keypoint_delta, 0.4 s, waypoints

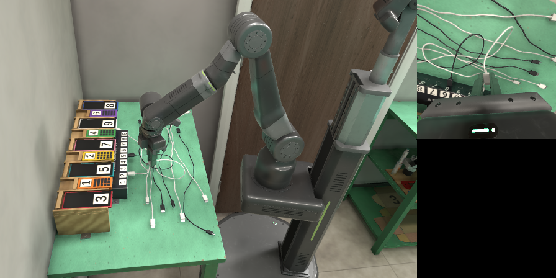R -112 817 915, 1 100 -1, 55 -2 -84, 13. Camera 895, 7 61 79, 99 -11 0

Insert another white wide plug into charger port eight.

R455520641513499494484499510
